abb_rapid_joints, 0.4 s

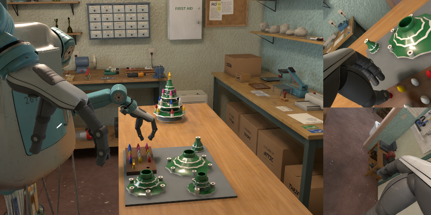R joints 48 67 -17 119 68 -96 33, 428 -370 413, 0 0 -100, 100 0 0, 96, tips 15 -12 123, 21 106 124, 4 106 125. L joints -29 15 36 124 20 -68 16, 252 490 99, 0 0 -100, -82 -57 0, 20, tips 16 -29 124, 24 -64 125, 6 -64 125. Torso joints 510. Base. Camera 707 -797 619, -28 92 -28, 96 28 -2
T_ROB_R: MoveAbsJ [48.0,67.2,-16.5,119.0,67.6,-95.8,33.0], vmax, fine, tool0;
T_ROB_R: g_MoveTo 96.0;
T_ROB_R: Set_thumb [15.0,-12.0,123.1];
T_ROB_R: Set_index [21.2,105.6,124.3];
T_ROB_R: Set_middle [4.0,106.3,125.3];
T_ROB_L: MoveAbsJ [-29.4,15.3,36.5,124.2,20.4,-68.0,15.9], vmax, fine, tool0;
T_ROB_L: g_MoveTo 20.1;
T_ROB_L: Set_thumb [15.5,-29.3,124.1];
T_ROB_L: Set_index [23.7,-64.4,125.5];
T_ROB_L: Set_middle [6.3,-64.4,125.4];
Set_torso [509.6];
Set_base [0.0,0.0,0.0];

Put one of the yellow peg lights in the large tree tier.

T_ROB_R: MoveAbsJ [48.0,67.2,-16.6,119.0,67.5,-95.8,33.0], vmax, fine, tool0;
T_ROB_L: MoveAbsJ [-27.5,12.1,32.5,120.5,14.9,-64.0,16.6], vmax, fine, tool0;
T_ROB_L: g_MoveTo 19.7;
T_ROB_L: Set_thumb [15.4,-29.2,124.5];
T_ROB_L: Set_index [23.7,-64.0,124.7];
T_ROB_L: Set_middle [6.3,-64.2,126.0];
Set_base [0.0,0.1,0.0];
